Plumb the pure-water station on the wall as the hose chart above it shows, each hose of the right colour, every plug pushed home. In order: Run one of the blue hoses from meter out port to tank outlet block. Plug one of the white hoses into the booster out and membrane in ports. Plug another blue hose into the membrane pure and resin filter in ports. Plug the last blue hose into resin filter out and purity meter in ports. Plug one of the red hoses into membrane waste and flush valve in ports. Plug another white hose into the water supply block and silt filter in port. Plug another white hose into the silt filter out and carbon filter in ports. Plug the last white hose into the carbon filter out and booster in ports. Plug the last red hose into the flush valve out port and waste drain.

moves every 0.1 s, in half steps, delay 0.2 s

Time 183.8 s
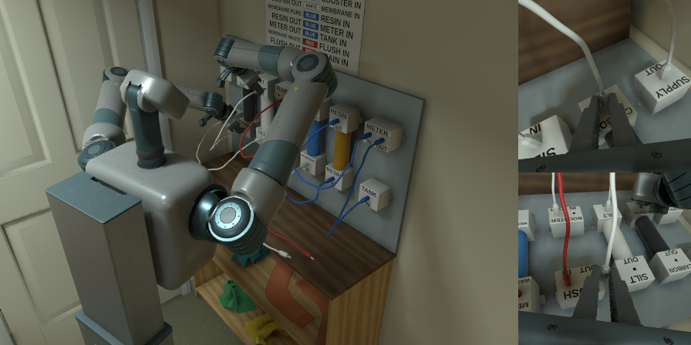C531 R495645630533570563441463572014e532596526 L473708682531572562442462572014e372634623

hold
L510496505
L517494508503502498500
L521494510
L524492511505504497500
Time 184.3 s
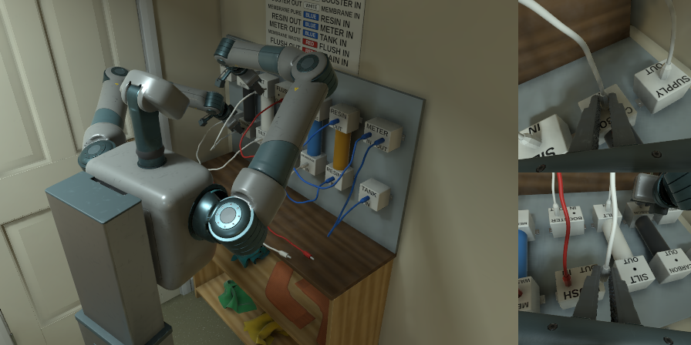C531 R495645630533570563441463572014e532596526 L473708682531571563442462572014e373634623

L524492511
L524492511503502498500
L514496507501502497500
L507498503501500497500
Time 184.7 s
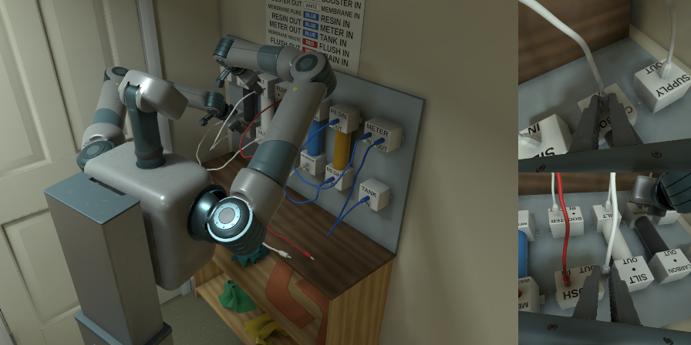C531 R495645630533570563441463572014e532596526 L473708682531572563442462572014e374634623

L504500502
L504500502
hold
hold
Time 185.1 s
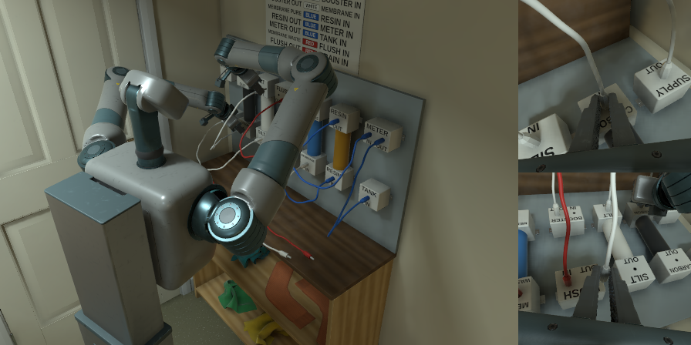C531 R496645631533570563441463572014e532596526 L474708683531572563442462572014e374634623

hold
L503498498
L503498498500500500510
Le507496500
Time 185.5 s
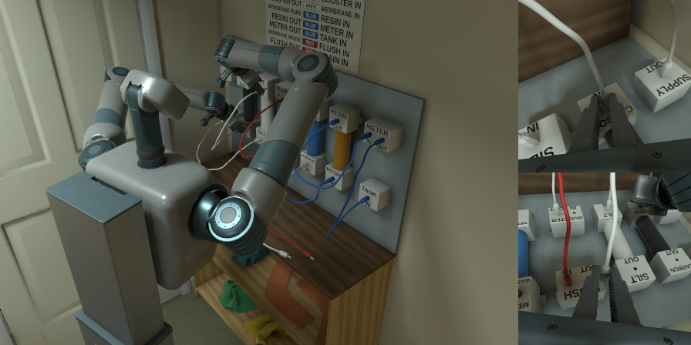C531 R496645630533570563441463572014e532596526 L474708683531571563442462572014e374634623

hold
hold
hold
L498496497
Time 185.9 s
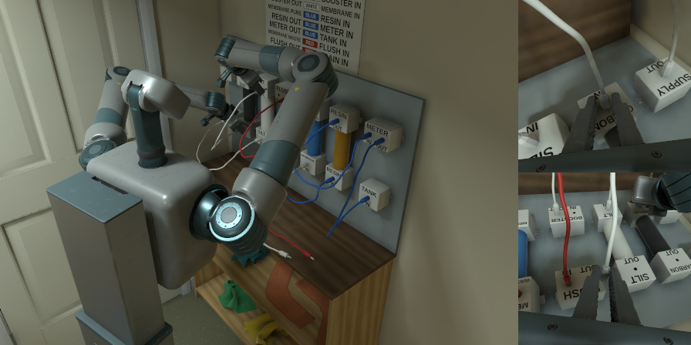C531 R496645631533570563441463572014e532596526 L474708683531571563442462572024e374633623

hold
hold
hold
hold
L499488491
